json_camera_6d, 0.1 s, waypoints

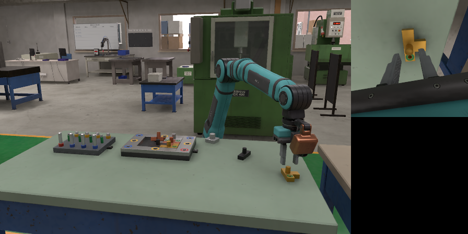R 395 152 1038, 1 97 26, 100 -3 8, 35. Camera 1331, -1 -97 -26
{"arm": {"position": [0.395, 0.152, 1.038], "rotation": [-0.089, -0.254, 0.963, 0.996, -0.034, 0.083], "gripper": 0.035}}

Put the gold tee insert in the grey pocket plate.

{"arm": {"position": [0.395, 0.163, 1.042], "rotation": [-0.075, -0.254, 0.964, 0.997, -0.035, 0.069], "gripper": 0.035}}
